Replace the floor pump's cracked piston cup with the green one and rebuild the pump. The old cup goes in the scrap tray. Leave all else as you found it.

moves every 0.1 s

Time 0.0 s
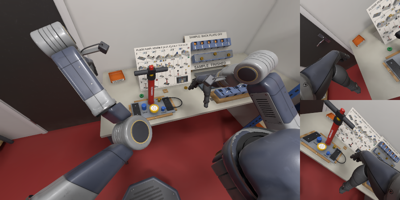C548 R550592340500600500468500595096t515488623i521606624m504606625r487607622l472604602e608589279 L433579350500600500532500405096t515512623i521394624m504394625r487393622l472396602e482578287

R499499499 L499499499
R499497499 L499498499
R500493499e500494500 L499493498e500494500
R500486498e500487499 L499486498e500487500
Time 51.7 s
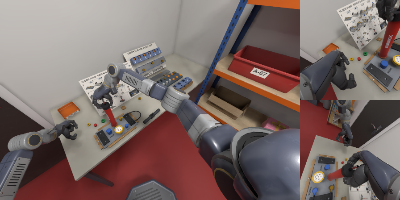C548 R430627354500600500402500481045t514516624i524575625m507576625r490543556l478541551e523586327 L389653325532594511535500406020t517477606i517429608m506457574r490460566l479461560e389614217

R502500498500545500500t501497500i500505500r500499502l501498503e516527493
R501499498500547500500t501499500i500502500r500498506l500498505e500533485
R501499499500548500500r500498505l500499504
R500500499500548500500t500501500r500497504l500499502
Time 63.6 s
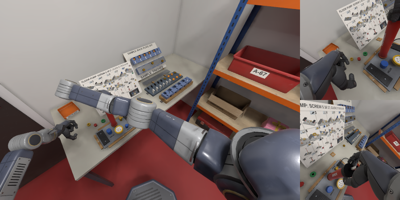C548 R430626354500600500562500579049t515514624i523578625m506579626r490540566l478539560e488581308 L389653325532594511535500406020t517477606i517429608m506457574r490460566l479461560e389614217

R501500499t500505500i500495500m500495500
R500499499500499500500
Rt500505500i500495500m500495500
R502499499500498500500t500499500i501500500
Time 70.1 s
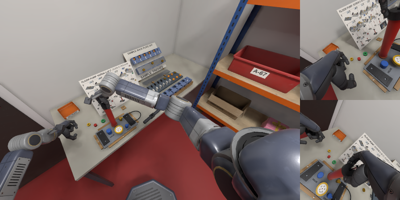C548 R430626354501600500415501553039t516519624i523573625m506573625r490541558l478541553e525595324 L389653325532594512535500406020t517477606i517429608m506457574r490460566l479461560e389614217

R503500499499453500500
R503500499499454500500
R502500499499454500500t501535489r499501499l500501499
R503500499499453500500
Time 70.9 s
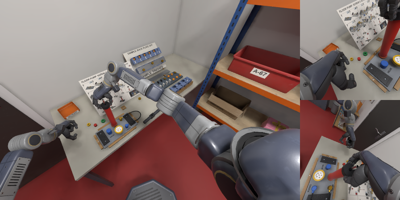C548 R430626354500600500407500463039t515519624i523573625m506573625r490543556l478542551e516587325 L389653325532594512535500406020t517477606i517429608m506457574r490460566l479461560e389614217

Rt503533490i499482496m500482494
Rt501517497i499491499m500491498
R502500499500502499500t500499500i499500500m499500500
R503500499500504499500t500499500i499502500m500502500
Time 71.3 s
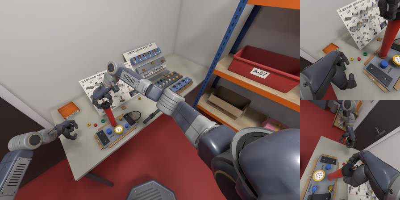C548 R430626354501600500406500465042t514517624i523574626m506574626r490543555l478542551e516587325 L389653325532594512535500406020t517477606i517429608m506457574r490460566l479461560e389614217

R503500499500508500500t501498500i500503500m500503500
R502500500500523500500t501497500i500504500m500503500e520511502
R502500500500538500500t501495500i500505500m500504500r500499502l500499502
R502499499501544500500t500497500i500505500r500498506
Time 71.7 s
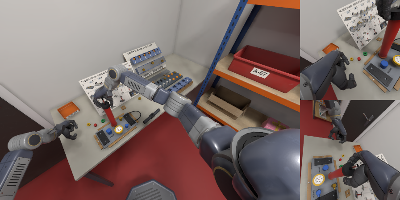C548 R431626354501600500400501506050t515514624i523579626m506579626r490543557l478542552e524591325 L389653325532594511535500406020t517477606i517429608m506457574r490460566l479461560e389614217

R501498498501546500500t500499500r500496505l501498505
R500499498500547500500t500501500i500499500m500499500r500498506l501497504
R499499499500547501500r500500504l501498505
R500499499500547500500t500501500r500501503l500499504e481497496
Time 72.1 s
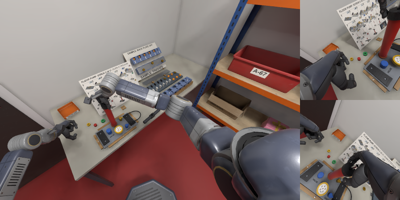C548 R430626354500600499428501569050t515514624i523579626m506579626r490540564l479539557e526595324 L389653325532594512535500406020t517477606i517429608m506457574r490460566l479461560e389614217

R501499500500548500500r500500502l500500502
R501499500501549500500r500500502l500500502
R501500499500549499500e459488489
R501499499500548499500r500500501
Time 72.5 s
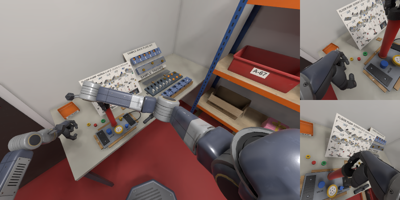C548 R430626354500600499492501600050t515514624i523579626m506579626r490541566l478539560e512592321 L389653325532594511535500406020t517477606i517429608m506457574r490460566l479461560e389614217

R501498499500548499500
R502499498500544499500
R502499498500538499500
R502499499500532499500
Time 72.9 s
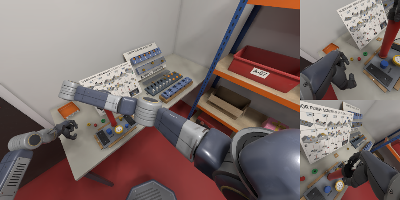C548 R430626354500600500552500585050t515514624i523579626m506579626r490540566l478539560e494584312 L389653325532594512535500406020t517477606i517429608m506457574r490460566l479461560e389614217

R502499498500519500500
R502499498500507500500
R503500499
hold
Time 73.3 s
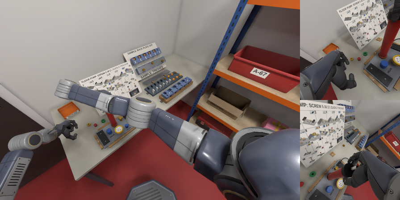C548 R430626354500600499562500579050t515514624i523579626m506579626r490540566l478539560e488580307 L389653325532594511535500406020t517477606i517429608m506457574r490460566l479461560e389614217

Rt500504500i500495500m500495500
R501499499501499500500t500505500m500494500
Rt500505500i500494500m500494500
R502499499500499501500t500499500i500494500m500494500
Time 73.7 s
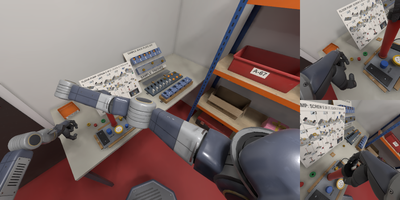C548 R430626354500600500561499579043t515517625i524575626m506574626r490540566l478539560e488580308 L389653325532594512535500406020t517477606i517429608m506457574r490460566l479461560e389614217

R502499499500498501500t501507499i500496499m500496498l501500499
R501499499500497500500t502521496i499490498m500491497r500500498l501500498
R501499499500495500500t503535490i498485496m500486494r500500497l501500497
R501498499500492500500t503537488i498483495m500484494
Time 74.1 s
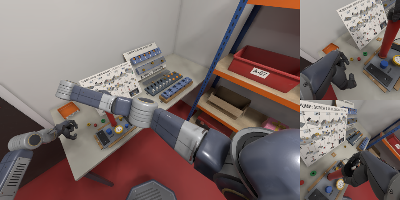C548 R430626354500600500556500583039t515519624i523573626m506572625r490540564l479539558e490582309 L389653325532594512535500406020t517477606i517429608m506457574r490460566l479461560e389614217

R502496500500488500500t503536488i498481495m500482494r500500497l501500497e513504511
R501496500500474500500i498480495r500500497e527510519
R501495500500460500500l501500498
R501495499500452501500i498481495r500500497l500500498
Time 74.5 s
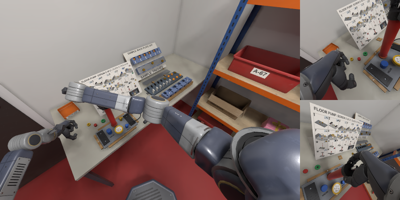C548 R430626354501600500514500599039t515519624i524573626m506572626r490540561l480539555e501587316 L389653325532594511535500406020t517477606i517429608m506457574r490460566l479461560e389614217

R501496499500448501500
R501496499500446501500r500501497l500500498e546512516
R501496498500446500500e542506513
R501496498500448501500e533504509
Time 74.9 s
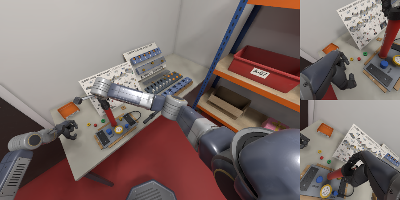C548 R430626354501600501438500578039t516519624i524573626m506572626r490541558l479539553e521593323 L389653325532594511535500406020t517477606i517429608m506457574r490460566l479461560e389614216

R501496498499450501500t502535488r500501498l500501499e525497508
R502496498499452501500e514493507
R502496498499454501500e503493504
R502496498499455500500r499501499l500501499e491491502
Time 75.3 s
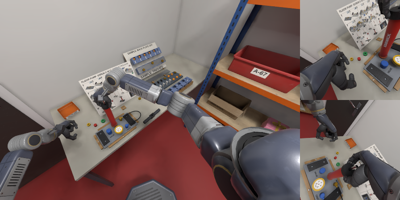C548 R430626354501600501404500526039t516519624i524573626m506572626r490542557l479540552e528592325 L389653325532594511535500406020t517477606i517429608m506457574r490460566l479461560e389614216

R502496498499454500500e479486501
R502496498499454500500e468479499
R502496498499467501500e472481498
R502496498499486501500
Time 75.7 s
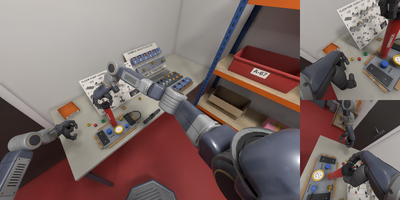C548 R430626354500600501407500464039t516519624i524573626m506572626r490542556l478541551e519586325 L389653325532594511535500406020t517477606i517429608m506457574r490460566l479461560e390614216

hold
hold
R502499498500500500500
hold
hold
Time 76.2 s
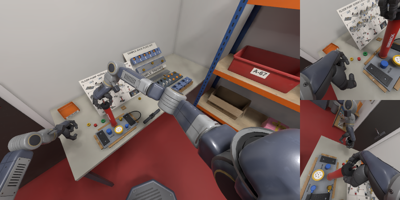C548 R430626354499600501407500463039t515519624i524573626m506572626r490542556l478541551e518585325 L389653325532594511535500406020t517477606i517429608m506457574r490460566l479461560e389614216

hold
hold
R502499499500500500500
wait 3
R502497498t501522495i498488498m500489497l500501500
R503495498500501499500t500504500i500498500m500498500l500501500
R502495498500504499500t500499500i500501500m500501500l500499500
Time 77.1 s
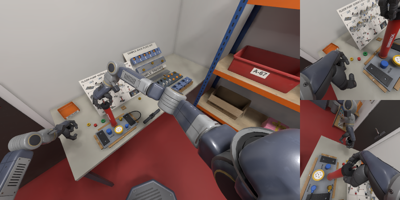C548 R430626354499600501407500463039t515519624i524574626m506573626r490542556l478541551e518585325 L389653325532594511535500406020t517477606i517429608m506457574r490460566l479461560e389614216

R502496498500509500500t500498500i500502500m500502500l500499500
R503497499500523500500t501497499i500503499m500503499
R503499499500538500500t501495499i500506499m500505499r500499502l501500501
R502501499500544500500t500496500m500504499r501497503l501498503e519519497
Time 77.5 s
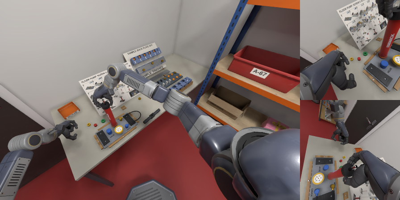C548 R430625354501600501400501497048t515515624i524578625m506578626r490542556l478541551e525590326 L389653325532594512535500406020t517477606i517429608m506457574r490460566l479461560e389614217

R500501499500545501500t500499500i499502500r500499506l501499505
R500500499500546501500i499499501m500500499r500499504
R500499499500547500500t500502500i500498500m500499500r500500503l501500502
R500500499500548500500r500500502l500500502
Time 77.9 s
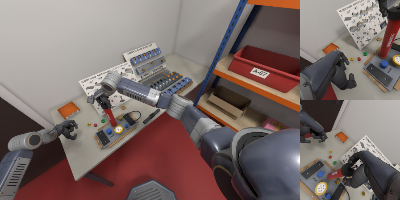C548 R430625354500600500421500562051t515514624i524579626m506579625r490540562l478539556e526594324 L389653325532594511535500406020t517477606i517429608m506457574r490460566l479461560e389614217

R501500500500549500500r500500502
R501500500500548500500r500500502l500500502
R501500500500548500500r500500502l501500502
R502501499500548499500r500500502
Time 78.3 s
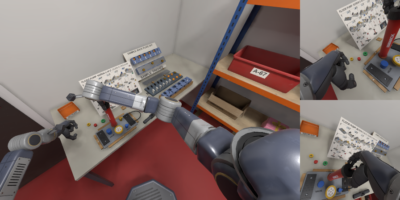C548 R430625354499600500482500598049t515514624i524579625m506579625r490540564l478539558e512593320 L389653325532594511535500406020t517477606i517429608m506457574r490460566l479461560e389614217

R502500499500548499500r500500502e454480482
R502500498500544499500l500500501
R502499498500539499500
R502500498500533499500
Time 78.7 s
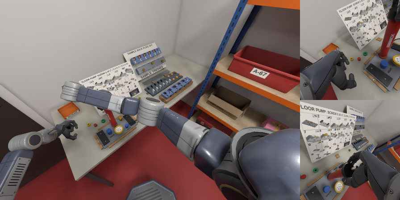C548 R430626355500600500547500588049t515514624i524579625m506579625r490540566l479539560e494584312 L389653325532594511535500406020t517477606i517429608m506457574r490460566l479461560e389614217

R502500498500519500500
R502499498500506500500
R503499499
hold
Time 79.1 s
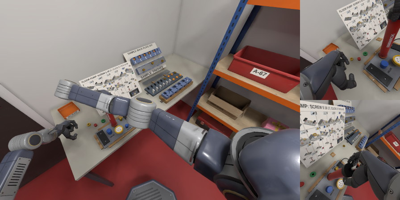C548 R430626354500600500561500579049t515514624i524579625m506579625r490540566l479539560e489580308 L389653325532594512535500406020t517477606i517429608m506457574r490460566l479461560e389614217

Rt500505500i500495500m500495500
hold
R501499500500499500500m500495500
Rt500499500i500496500m500495500
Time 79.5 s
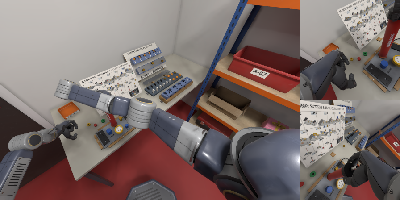C548 R430626354500600500561500580043t515517624i524575625m506575625r490540566l479539560e488580308 L389653325532594512535500406020t517477606i517429608m506457574r490460566l479461560e389614217

R502499500500498501500t500508499i499497500m500496499
R502500500500497501500t502522496i499491499m500491497r500500497l500500498
R502499499500495500500t503535490i498486497m500486495l501500497
R502498499500492500500t503536489i498485496m500485494r500500497
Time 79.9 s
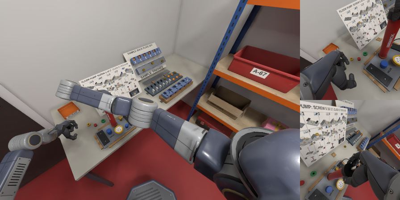C548 R430626354500600500557500582040t516518624i524573625m506573625r490540564l479539558e490582309 L389653325532594512535500406020t517477606i517429608m506457574r490460566l479461560e389614217

R502497500500486500500t503537488i498482495m500482494r500500497l501501497
R502496500500473500500r500500497
R502496500500461500500l500500498e538517522
R502496500500455501500r500500497l500500498e543515523
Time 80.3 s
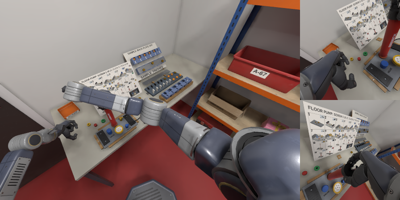C548 R431626354500600500522500598039t515519624i524572625m507573625r490540561l479540555e502589316 L389653325532594511535500406020t517477606i517429608m506457574r490460566l479461560e389614217

R501496500500452501500e544514519
R501496499501452500500m499483494r500501497l500501498e541512514
R501496499501452500500e538508511
R501496499500452501500
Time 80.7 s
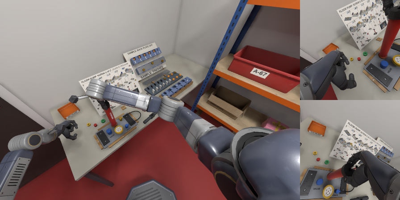C548 R430626354501600500460500592039t516519624i524572625m506573625r490541558l479540553e519594322 L389653325532594511535500406020t517477606i517429608m506457574r490460566l479461560e389614217

R502498499499452501500r500501499l500501498
R501498499499453501500
R501498500500456501500
R501497500500471501500r499501499
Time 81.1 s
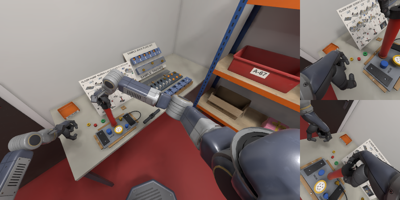C548 R430625354501600500410501543039t515519624i524572625m506573625r490542557l478541551e527594324 L389653325532594512535500406020t517477606i517429608m506457574r490460566l479461560e389614217

hold
hold
R501498499500500501500
hold
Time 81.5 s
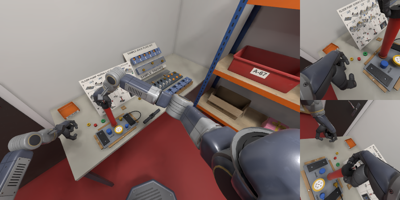C548 R430625354500600500404500527039t515519624i524572625m506573625r490542556l478541551e527594324 L389653325532594512535500406020t517477606i517429608m506457574r490460566l479461560e389614217

hold
hold
R502494499500500499500 Lt500499500
R502489499 Lt500497500i500503499r500500499l500500499
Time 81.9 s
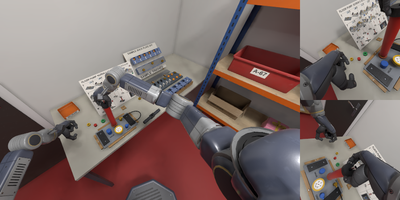C548 R430623354501600500404500527039t515519624i524572625m506573625r490542556l478541551e527594325 L389653325532594511535500406019t517477606i517429608m506457574r490460566l479461560e389614217

R501484499e498489505 Lt500498500i500502500r500500501l500499500
R501480500 Lt500496499i500504499r500500499l500500499
R502474500 Lt500501500i500500501r500500501l500500501
R502467499 Lt500501500
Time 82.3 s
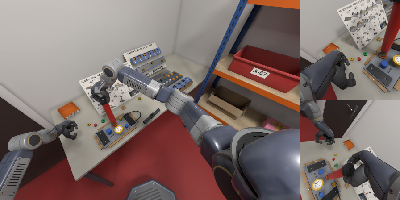C548 R430614354501600500404500527039t515519624i524572625m506573625r490542556l478541551e526589327 L389653325532594511535500406015t517475606i517432608m506457574r490460566l479461560e389614217

R501457499 Lt500501501
R501449499 L502499500
R501445499e491467506 L508500506
R502445499e491464505 L516502514l500500499
